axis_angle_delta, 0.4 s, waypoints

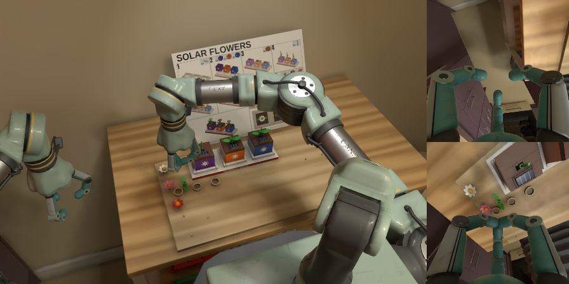R 510 102 111, 0 0 -100, -89 -46 0, 0, tips 0 -7 133, 6 4 134, -7 4 133. L 447 387 146, 0 -1 -100, 30 -95 1, 42, tips 0 29 133, 25 -14 133, -25 -14 133. Base. Camera -115 177 847, 66 -18 -73, -29 -96 -3

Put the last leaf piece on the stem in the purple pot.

right position: 0.0 -0.5 -4.6; rotation: -0.76 0.65 -0.06 0.1; thumb: 0.0 0.4 -0.3; index: -0.5 -0.3 -0.4; middle: 0.5 -0.3 -0.4
left position: 0.0 0.0 0.0; thumb: 0.0 0.0 0.1; index: 0.1 0.0 0.0; middle: -0.1 0.0 0.0
base: 0.0 0.0 0.0
